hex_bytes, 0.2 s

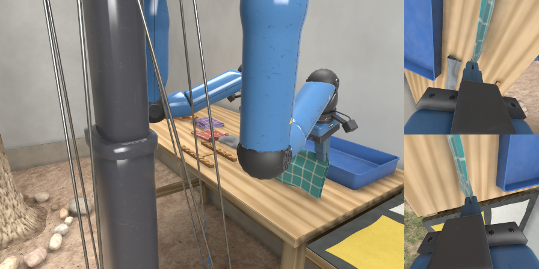R 354 332 794, 21 96 18, 76 -27 59, 3. L 201 332 985, 22 96 17, -76 28 -59, 3. Base. Camera 478, 0 32 95, 100 -1 0

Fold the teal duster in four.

83E8AC80D7E3824761F157BB7EC7E48297C0774F19800800800
